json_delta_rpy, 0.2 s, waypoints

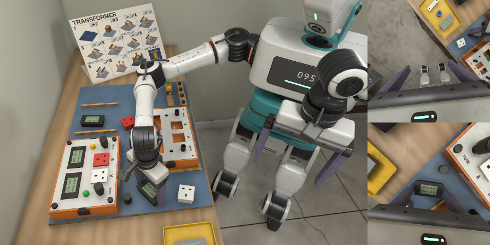R 522 -312 35, 0 0 -100, -29 -96 0, 88. L 440 22 293, 0 0 -100, 0 -100 0, 128. Base. Camera 846 -59 771, -63 -29 -72, -45 89 4

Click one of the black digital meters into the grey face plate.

{"right": {"position": {"x": -2.6, "y": -1.5, "z": 32.0}, "rotation": {"roll": 0.0, "pitch": 0.0, "yaw": 2.5}, "grip": 0.60}, "base": {"forward": 0.2, "left": 0.0, "turn_left": 0.0}}
